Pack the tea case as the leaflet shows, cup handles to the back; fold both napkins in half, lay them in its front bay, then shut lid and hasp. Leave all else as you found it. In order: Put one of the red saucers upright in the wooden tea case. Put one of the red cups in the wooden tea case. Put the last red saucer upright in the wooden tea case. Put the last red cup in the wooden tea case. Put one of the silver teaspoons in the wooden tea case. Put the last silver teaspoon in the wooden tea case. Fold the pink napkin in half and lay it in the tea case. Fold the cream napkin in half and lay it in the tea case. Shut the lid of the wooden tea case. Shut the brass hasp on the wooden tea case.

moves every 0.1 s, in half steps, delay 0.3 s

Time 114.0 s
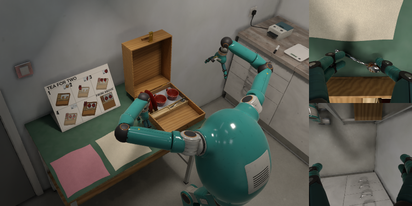C545 R620808650492599509440488579126t500409635i512589636m488590636e688780621 L499850556500600500441500581064t500541641i512460642m488460642e477783485

L500500500500462500500t500499496i500503494m500503494
L500500500500464500500t500499494
L500500500500464500500t500501494i500501493m500502493e500496500
L500500500500462500500t500499496i500503494m500503494
L500500500500462500500t500499497i500504496m500504496
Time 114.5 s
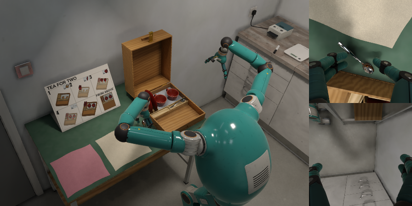C545 R620808650492599509440488579126t500409635i512589636m488590636e688780621 L499849556500600500416500554054t500536636i512466636m488466636e477783485

L500498502500464500500t500497496i500504497m500504497
L500500500500464500500i500504499m500503499
L500500500500464500500t500497498i500504500m500505500
L498500500500464500500t500497499i500504500m500504500
L498502500500464500500t500496500i500505500m500505500
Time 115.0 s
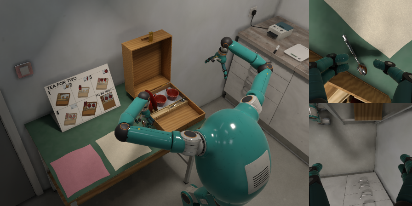C545 R620808650492599509440488579126t500409635i512589636m488590636e688780621 L499849556500600500402500520046t500533630i512471631m488470631e477783485

L500502500500462500500e500496498
L500500502500462500500t500494500i500505500m500505500
L500500502500464500500t500495500
L500502500500464500500i500505500m500505500
L500502498502462500500t500497500
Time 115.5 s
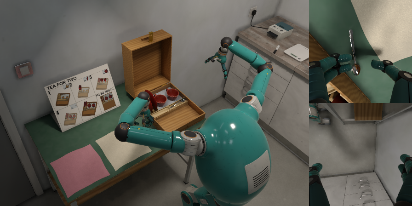C545 R620808650492599509440488579126t500409635i512589636m488590636e688780621 L499850556500600500401500488036t500529630i512476631m488476631e477783486

L500502500502462500500t500497500i500505500m500504500
L500502500500466500500t500496500i500503500m500503500
L500502502500468500500t500496500
L500512500500478500500t500496500i500501500
L500520500500488500500t500499499i500502499
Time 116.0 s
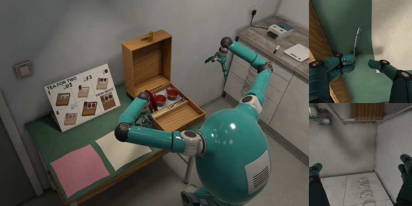C545 R620808650492599509440488579126t500409635i512589636m488590636e688780621 L499850556500600500411500455024t500523630i512482631m488482631e477783485

L500514500t500497498i500504499m500504499e500498502
Lt500498500i500501500m500501500
Lt500498500i500501500m500501500
Lt500499501i500498501m500499501
hold
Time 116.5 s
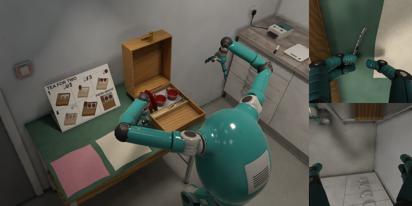C545 R620807650492599509440488579126t500409635i512589636m488590636e688780621 L499853556500600500417500445017t500519629i512485630m488485630e477783486

L502500502501508496500m500499500
L503500505502516491500
L504500507506522489500
L508500509507528486500
L508502509505532485500
L508502509505530485500
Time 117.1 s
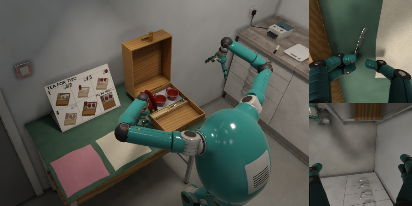C545 R620808650492599509440488579126t500409635i512589636m488590636e688780621 L499853557504600501413504452018t500518630i512483631m488484630e477784485

L506500509506524489500
L503500505505516493500
L503500504501508496500
hold
L500500500
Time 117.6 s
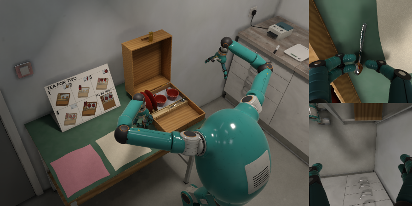C545 R620808650492599509440488579126t500409635i512589636m488590636e688780621 L501853560517598504405518476018t500518630i512483631m488483630e477786484

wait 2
L500506500
L500510500500502500500
L500512498
L500512498
L500512500
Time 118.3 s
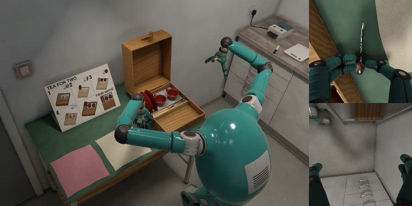C545 R620808650492599509440488579126t500409635i512589636m488590636e688780621 L502854560519598504404519478018t500518630i512483631m488483630e477787485

L500510500
L500510500
L502512500
L500512500
L500510500
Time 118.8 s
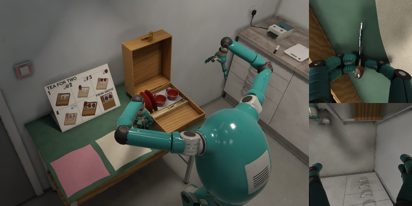C545 R620808650492599509440488579126t500409635i512589636m488590636e688780621 L502857560519598504404519479018t500518630i512483631m488483630e477788485

L500510500
L502512500
L500512500
L500500500
hold
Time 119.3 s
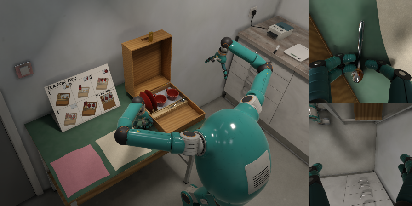C545 R620808650492599509440488579126t500409635i512589636m488590636e688780621 L502860560519598504404519479018t500518630i512483631m488483630e477789485

hold
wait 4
L500498500
Lt500496500i500505499m500504500
L500498500t500495500i500505500m500505500
Lt500495500i500505500
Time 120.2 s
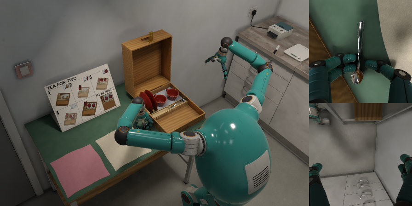C545 R620808650492599509440488579126t500409635i512589636m488590636e688780621 L502860559519598504404519479018t500518629i512483631m488483630e477789485

Lt500496500i500505500m500505500
Lt500497500i500505500m500505500
Lt500497500i500505500m500505500
Lt500497500i500505500m500505500
Lt500500499i500501499m500500499
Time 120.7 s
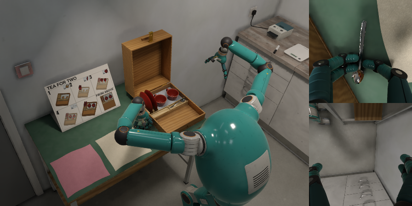C545 R620808650492599509440488579126t500409635i512589636m488590636e688780621 L502860559519598504404519479005t500512629i512490631m488490631e477789485

Lt500499498i500501498m500501498
Lt500497497i500502498m500502498
hold
hold
Lt500497499i500503499
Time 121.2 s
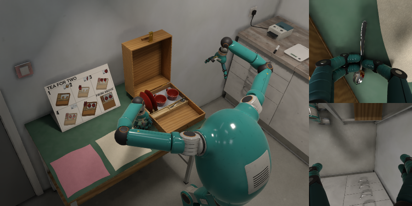C545 R620808650492599509440488579126t500409635i512589636m488590636e688780621 L502860559519598504404519479003t500511629i512492630m488492630e477789485

hold
hold
L500488500m500503499
L498476498
L491466498
